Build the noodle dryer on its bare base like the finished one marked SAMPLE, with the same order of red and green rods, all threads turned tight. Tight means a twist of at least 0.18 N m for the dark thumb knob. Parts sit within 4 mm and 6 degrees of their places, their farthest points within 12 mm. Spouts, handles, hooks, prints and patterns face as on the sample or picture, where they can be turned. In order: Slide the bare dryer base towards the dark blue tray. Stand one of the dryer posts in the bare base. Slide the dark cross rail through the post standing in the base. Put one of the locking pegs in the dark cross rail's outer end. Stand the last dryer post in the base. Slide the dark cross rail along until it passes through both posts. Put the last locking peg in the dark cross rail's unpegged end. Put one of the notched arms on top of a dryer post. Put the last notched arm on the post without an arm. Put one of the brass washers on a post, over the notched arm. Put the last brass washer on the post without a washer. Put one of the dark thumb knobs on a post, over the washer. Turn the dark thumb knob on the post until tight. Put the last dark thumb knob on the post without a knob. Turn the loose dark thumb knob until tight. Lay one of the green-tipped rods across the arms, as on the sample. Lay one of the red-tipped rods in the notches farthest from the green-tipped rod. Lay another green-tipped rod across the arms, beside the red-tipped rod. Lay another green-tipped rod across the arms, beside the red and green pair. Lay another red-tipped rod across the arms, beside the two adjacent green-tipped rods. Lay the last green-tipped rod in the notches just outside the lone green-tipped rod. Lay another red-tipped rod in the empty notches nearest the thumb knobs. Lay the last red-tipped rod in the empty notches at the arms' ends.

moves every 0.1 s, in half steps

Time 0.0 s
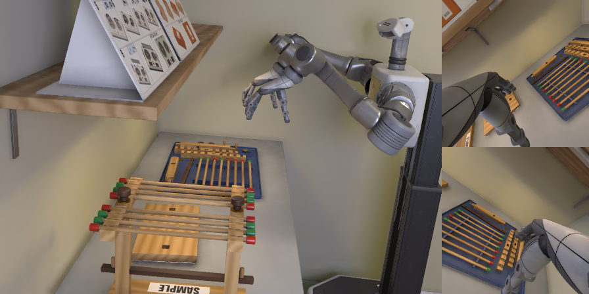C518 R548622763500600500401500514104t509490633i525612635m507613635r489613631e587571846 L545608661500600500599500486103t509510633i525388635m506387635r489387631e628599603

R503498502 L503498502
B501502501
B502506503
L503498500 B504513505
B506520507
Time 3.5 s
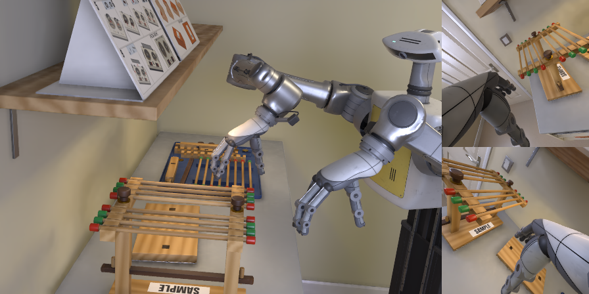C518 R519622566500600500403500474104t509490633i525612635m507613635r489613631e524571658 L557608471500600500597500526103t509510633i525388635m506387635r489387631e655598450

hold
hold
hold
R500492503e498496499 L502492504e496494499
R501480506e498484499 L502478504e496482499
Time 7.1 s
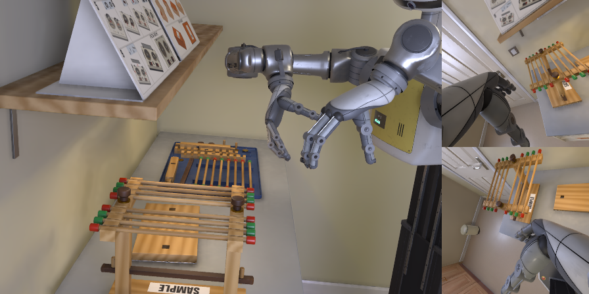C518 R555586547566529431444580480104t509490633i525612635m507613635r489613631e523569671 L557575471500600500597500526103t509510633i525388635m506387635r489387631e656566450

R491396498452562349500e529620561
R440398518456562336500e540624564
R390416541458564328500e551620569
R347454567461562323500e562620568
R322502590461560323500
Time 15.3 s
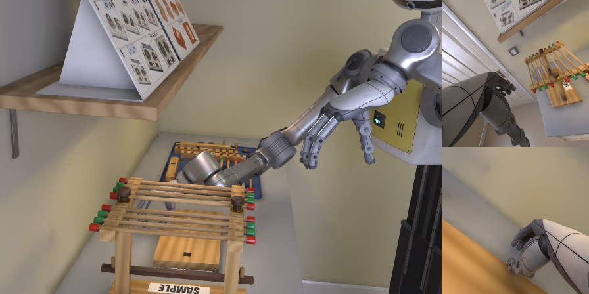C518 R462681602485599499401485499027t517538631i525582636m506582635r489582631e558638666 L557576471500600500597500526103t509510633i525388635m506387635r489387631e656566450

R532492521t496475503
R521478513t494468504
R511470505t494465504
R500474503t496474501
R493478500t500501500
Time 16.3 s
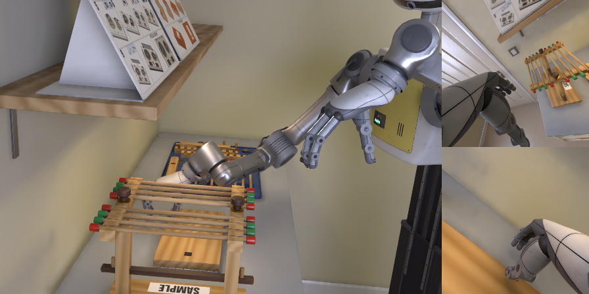C518 R465674605486599500401486499046t513519634i525582636m506582635r489582631e558638670 L557575471500600500597500526103t509510633i525388635m506387635r489387631e656566450

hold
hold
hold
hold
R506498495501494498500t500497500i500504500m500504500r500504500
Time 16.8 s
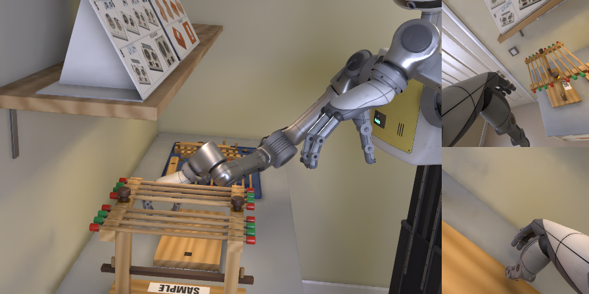C518 R465674604486599500401486499046t513519634i525582636m506582635r489582631e558638669 L557575471500600500597500526103t509510633i525388635m506387635r489387631e656566450

R508496486504486498500t499493500i500507500m500507500r500507500
R512496477506476495500t498490500i500510500m500510500r500510500
R514496471508470493500t499492500i500508500m500508500r500508500
R516496465507466490500r500505500
R517496463507464490500e471474499
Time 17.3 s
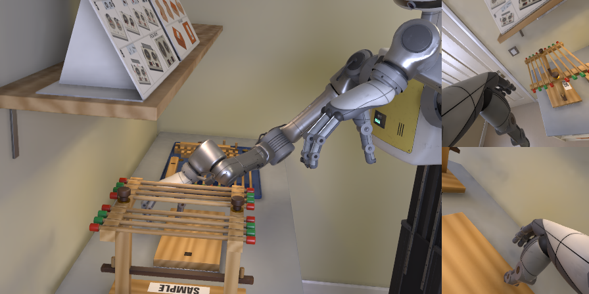C518 R468674598491600503403492477068t512509634i525593636m506593635r489593631e555635669 L557575471500600500597500526103t509510633i525388635m506387635r489387631e656566450

R518494461507462490500
R518496461510462490500
R518494459510462490500
R518496461507462490500
R518496461507462490500
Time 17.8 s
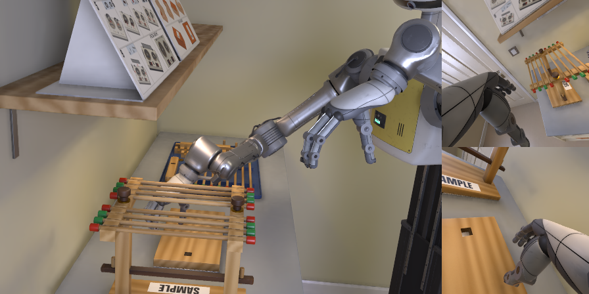C518 R473674587498599510417503445068t512509634i525593636m506593635r489594631e548628667 L557575471500600500597500526103t509510633i525388635m506387635r489387631e656566450

R518494461507464490500
R520494460508464489500
R520496460508462489500
R517496460507462490500
R518494461509462492500
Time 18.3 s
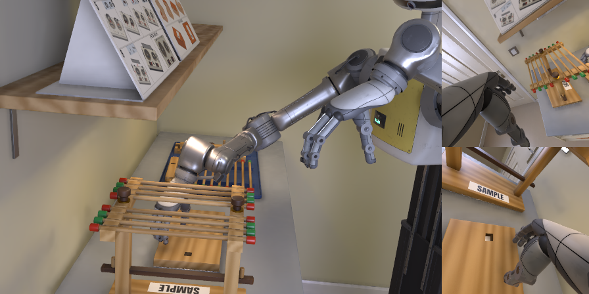C518 R478673576502598518441516421068t512509634i525593636m506593635r489594631e541620660 L557575471500600500597500526103t509510633i525388635m506387635r489387631e656566450

R518494461509462492500
R520494460508462489500
R520496460508464489500
R521496461509464492500
R519496464509466492500
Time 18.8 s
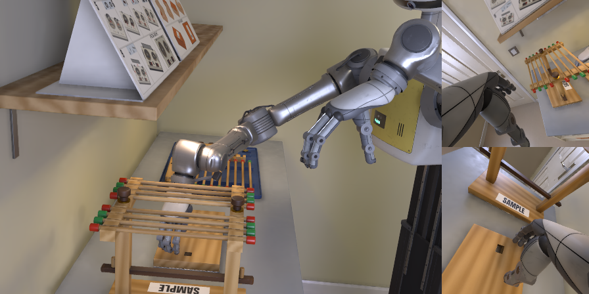C518 R482673565503596527473527408068t512509634i525593636m506593635r489594631e537612647 L557575471500600500597500526103t509510633i525388635m506387635r489387631e656566450

R518494466506468492500
R515494473505474494500
R513496482504482495500
R508496493502490497500
R504498501
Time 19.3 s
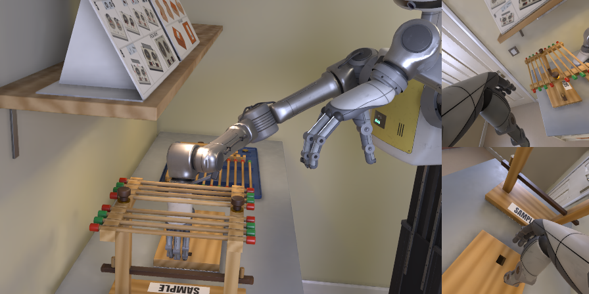C518 R485672559502595532494532406068t512509634i525593636m506593635r489594631e536606636 L557575471500600500597500526103t509510633i525388635m506387635r489387631e656566450

hold
hold
hold
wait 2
R502512504
R502524504
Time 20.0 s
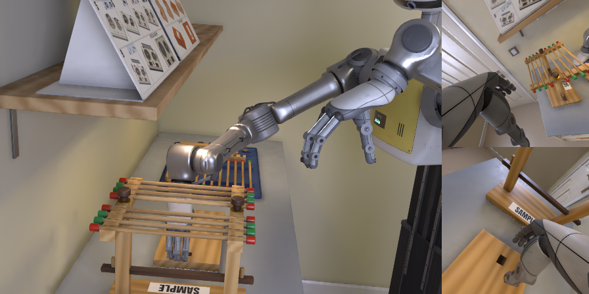C518 R485674559502595532494533406068t512509634i525593636m506593635r489594631e536607635 L557575471500600500597500526103t509510633i525388635m506387635r489387631e656566450

R502532504
R501530506
R503522512
R505512521
R506504532
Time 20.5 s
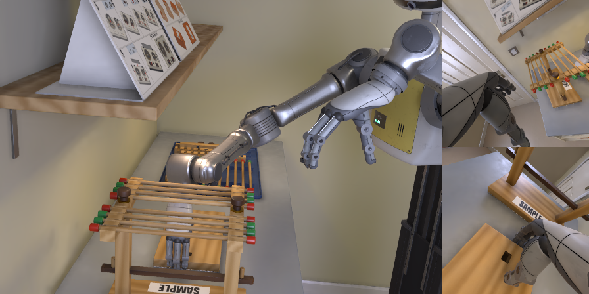C518 R485680561502595532494533406069t512509634i525593636m506594635r489594631e538609636 L557575471500600500597500526103t509510633i525388635m506387635r489387631e656566450

R510500540
R511500545
R513502554i500494500m501494500e495508548
R515502561i500490501m501490500r500492500
R515504568i501485501m501485500r501488500
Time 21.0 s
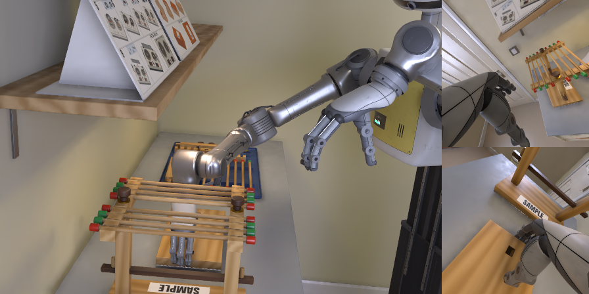C518 R488680569501595530495530405081t512509634i524605634m506605635r488604631e537613648 L557576470500600501597500526103t509510633i525388635m506387635r489387631e656566450

R514504569i501482502m501482500r501485501
R511504570i500481501m501480499r501484500
R510504567i500479501m500479499r500483500
R511502563i499479500m500479498r500483500
R508496553i499480500m500480498r500484500
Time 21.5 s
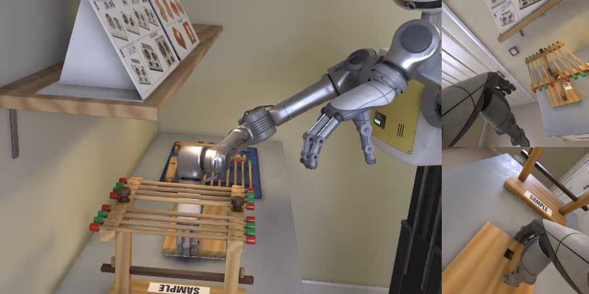C518 R491680581501595531495531405071t512508634i525596635m507596635r489595631e538616661 L557576471500600500597500526103t509510633i525388635m506387635r489387631e656566450

R506486542i499482500m500481498r500486500
R503474527i499484499
R502464511r500492499
R500460503i499490499r500494499
R500462500m500492498r500497499
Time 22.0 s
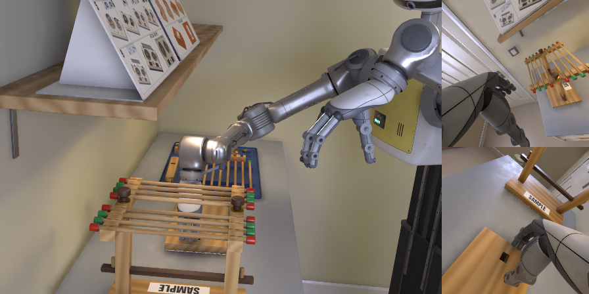C518 R491674584502595532494532406055t512509634i524580635m507580634r489584631e537614665 L557575471500600500597500525103t509510633i525388635m506387635r489387631e656566450

R501476498i500508501m500507501r500508500
Ri501512501m500513502r500510501
Ri501511500m500511501
Rm500506501
R502498501m500503500r500501500
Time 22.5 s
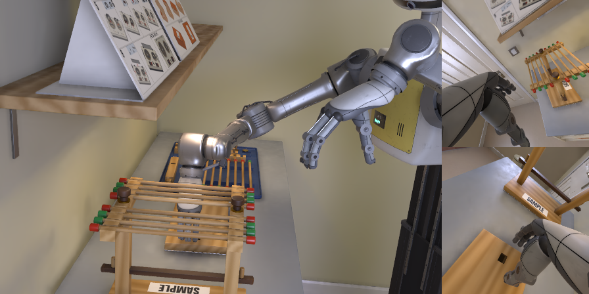C518 R491672583502595532494532406068t512509634i525593635m507593636r489593632e536613665 L557575471500600500597500526103t509510633i525388635m506387635r489387631e656566450

Ri500501500m500501500
hold
hold
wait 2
R498498523499506502500t500501500i500498500m500498500r500499500
R496496546498512503500t501504500i500494500m500495500r500495500
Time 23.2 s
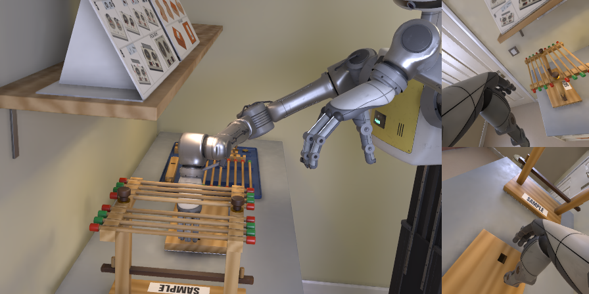C518 R490672584502595532493532406068t512509634i525593635m507593635r489594632e537613666 L557575471500600500597500526103t509510633i525388635m506387635r489387631e656566450

R490496572498520503500t501507500i500491500m500492500r500492500
R487496589495526504500t502510500i500490500m500490500r500490500
R483498604494530505500t502510500i500495500m500494500r500494500
R483498611495532506500t501503500i500495500m500495500r500495500
R480496615496532505500t500503500i500496500m500496500r500496500
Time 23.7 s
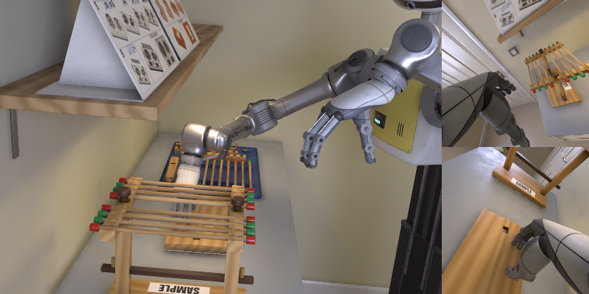C518 R487671605504596528472528408047t514520634i525582635m507583635r489583632e543615687 L557575471500600500597500526103t509510633i525388635m506387635r489387631e656566450

R482496613495532504500t500503500i500498500m500499500
R482498613494532505500t501517497i499491499m500495499
R480498615495534506500t500501500i500499500m500499500
R480496615495532506500t500497500
R482496613495532506500
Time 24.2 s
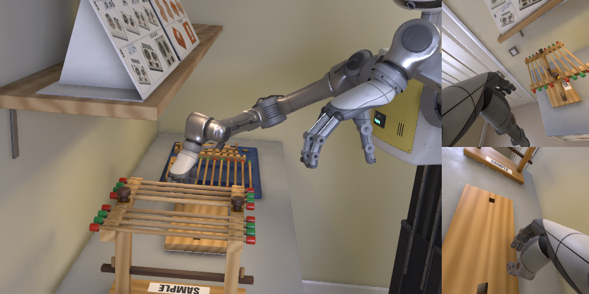C518 R481671637507598520443521421036t514525634i525577635m507578635r489580632e554615709 L557575471500600500597500526103t509510633i525388635m506387635r489387631e656566450

R483498614495532506500
R483498614496534505500
R482498613496534505500
R482496613495532506500
R483496611495532506500e535482543
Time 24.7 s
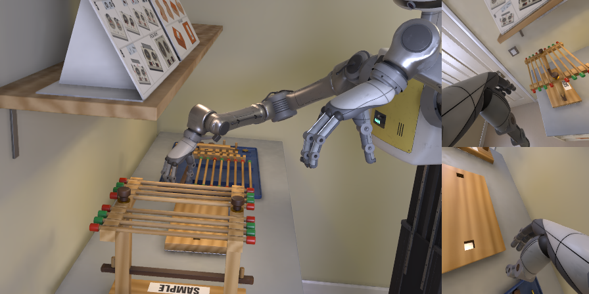C518 R476670666507599514421514441040t514523634i525578635m507579635r489580632e565612724 L557575471500600500597500526103t509510633i525388635m506387635r489387631e656566450

R483496611495532506500
R482496613495532506500
R484498613495532506500
R483498611495534506500
R483498611495534506500
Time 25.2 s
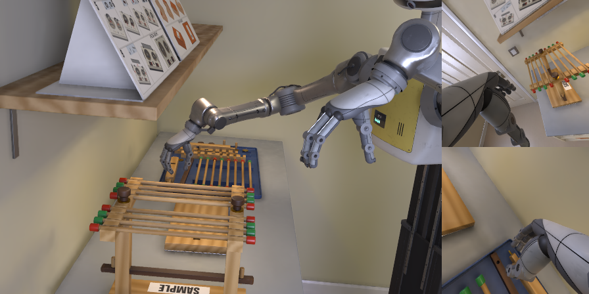C518 R471670696505600506406507467040t514523634i525578635m507579635r489580632e574609733 L557575471500600500597500526103t509510633i525388635m506387635r489387631e656566450

R483496611495532506500
R484496610495532506500
R486496604498530506500
R487498595498528506500
R490496575498522506500
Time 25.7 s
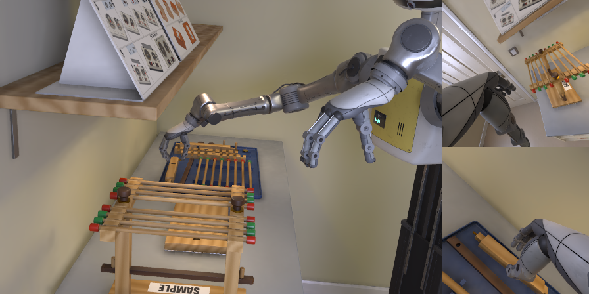C518 R466669723501600501400501494040t514523634i525578635m507579635r489580632e578607736 L557575471500600500597500526103t509510633i525388635m506387635r489387631e656566450

R493496554498516503500
R497498528
R498498509502504501500
R501498498
hold
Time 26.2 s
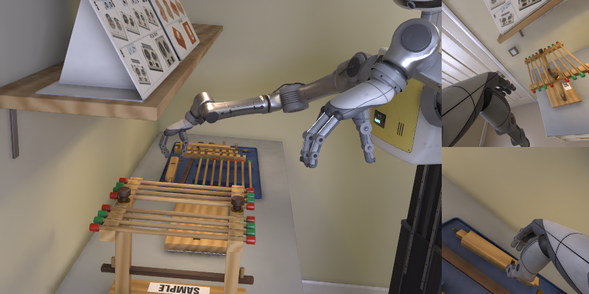C518 R465669731500600500400500502040t514523634i525578635m507579635r489580632e578607736 L557575471500600500597500526103t509510633i525388635m506387635r489387631e656566450

hold
R503498500
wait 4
R502498497
R501498496
hold
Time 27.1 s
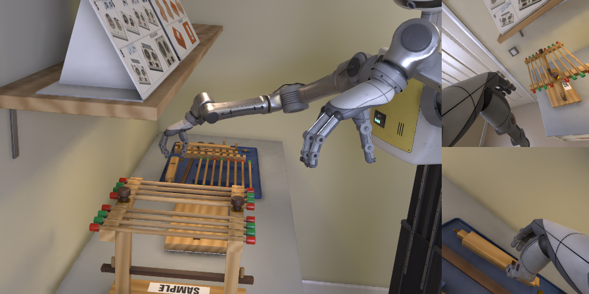C518 R465669730500600500400500502040t514523634i525578635m507579635r489580632e578608736 L557575471500600500597500526103t509510633i525388635m506387635r489387631e656566450

hold
hold
R503516500
R501534498498498499500
R500544497
R498542499
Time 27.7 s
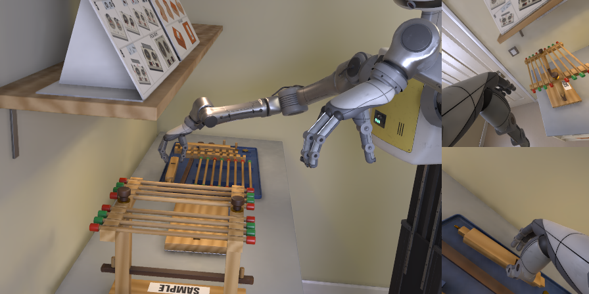C518 R464674730500600500400500501040t514523634i525578635m507579635r489580632e576610733 L557575471500600500597500526103t509510633i525388635m506387635r489387631e656566450

R501538498
R503528500
R503516500
hold
hold
hold
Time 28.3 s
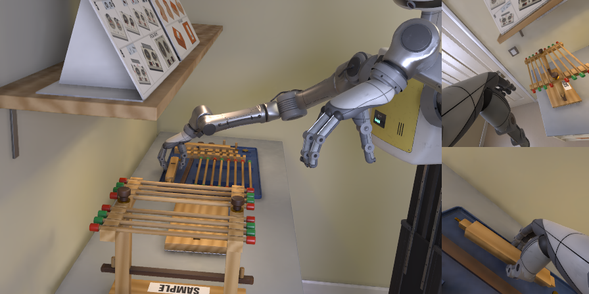C518 R464682730500600500400500501040t514523634i525578635m507579635r489580632e576613731 L557575471500600500597500526103t509510633i525388635m506387635r489387631e656566450

Rt502514501i501491501m500491502
Rt503519501i502491501
Rt503519500i501491501m500489500
Rt504524496i501491500m500487497
Rt506533491i501491500m500485496
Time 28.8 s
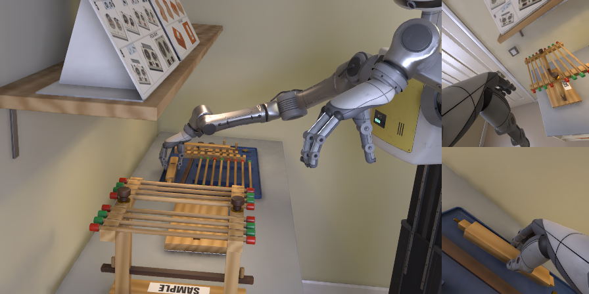C518 R464682730500600500400500501027t515531637i528574638m507574639r489580632e576613731 L557575471500600500597500526103t509510633i525388635m506387635r489387631e656566450

Rt507534490i500488499
R503502500t507534489
Rt507534489
hold
hold
R503484500
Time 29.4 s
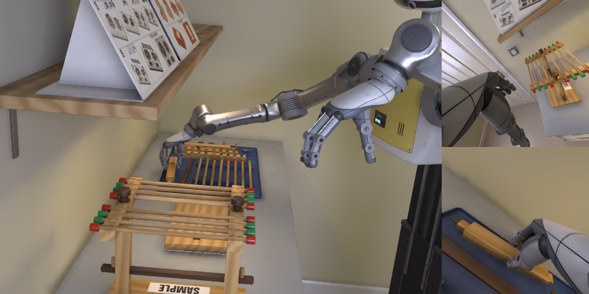C518 R464681730500600500400500501025t516534637i530575639m509576640r489580632e576613731 L557575471500600500597500526103t509510633i525388635m506387635r489387631e655566450

R504464498
R504442488494500501500
R508432469489500502500
R512438439478502503500
R517454413468504504500
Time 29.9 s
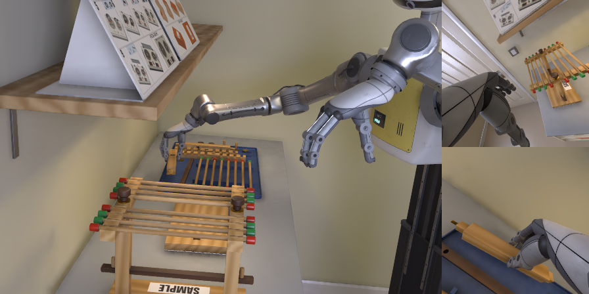C518 R465669723499600491400499502025t516534637i530576639m509577640r489580632e579609735 L557575471500600500597500526103t509510633i525388635m506387635r489387631e656566450

R518466401462504504500
R516468397462502504500
R518470397462502504500e513524492
R520468398465500504500
R523470398466498502500
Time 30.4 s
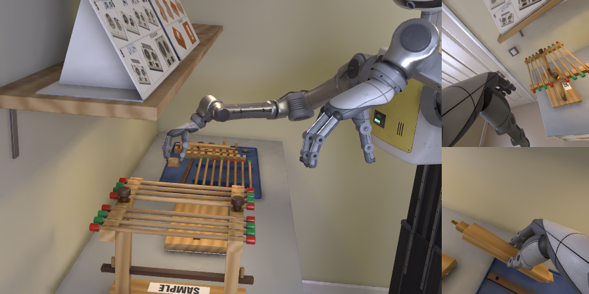C518 R469661695495592460400497505025t516534637i530575639m509577640r489580632e584615734 L557575471500600500597500526103t509510633i525388635m506387635r489387631e656566450

R520468398466496502500
R523470398468496504500
R523472398468496504500
R524474399469496502500
R526476397467498501500
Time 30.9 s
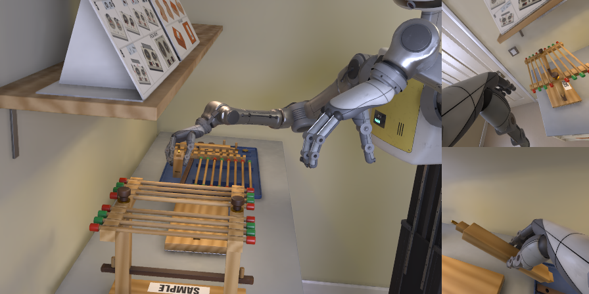C518 R475653667494576436400495503025t516534637i530575639m509577640r489580632e587625728 L557575471500600500597500526103t509510633i525388635m506387635r489387631e656566450

R528480397467502501500
R528484397466506500500
R531488396466506500500
R531490396466506500500
R531492396466506500500
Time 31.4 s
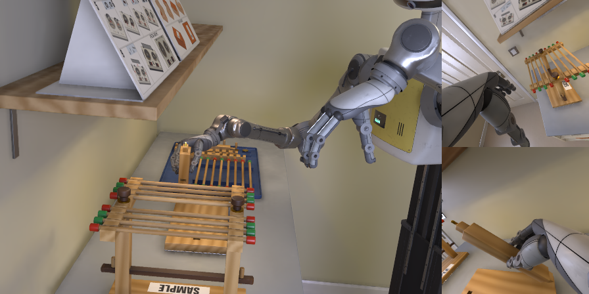C518 R482649639491554416400497508025t516534637i530575639m509577640r489580632e592641712 L557575471500600500597500526103t509510633i525388635m506387635r489387631e656566450

R531494396464504498500
R532494395463500500500
R531496396464496501500
R531498396463494503500
R530498398462494502500
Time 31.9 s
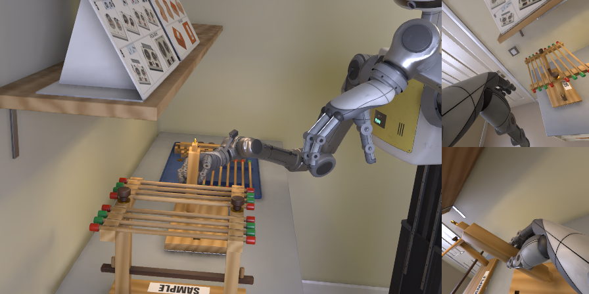C518 R489647610492524403400500508025t516534637i530575639m509577640r489580632e599654691 L557575471500600500597500526103t509510633i525388635m506387635r489387631e656566450

R527498406464492501500
R523500418470492503500
R517510443478496503500
R512520467486498502500
R507514488
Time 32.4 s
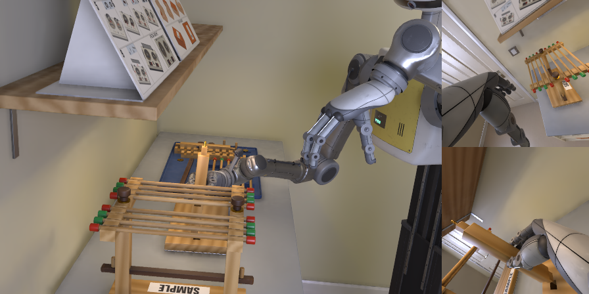C518 R495648590497501400400499503025t516534637i530575639m509577640r489580632e599656683 L557575471500600500597500526103t509510633i525388635m506387635r489387631e655566450

hold
R502498504
hold
R502498501498500499500
hold
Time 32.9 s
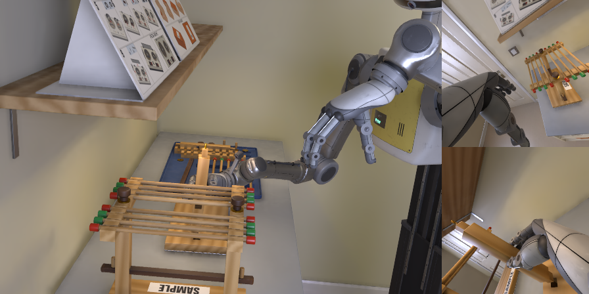C518 R495649590497500400400500503025t516534637i530575639m509577640r489580632e598656683 L557575471500600500597500526103t509510633i525388635m506387635r489387631e656566450

hold
R502498504
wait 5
R502496504
hold
hold
hold
R502500507498502496500
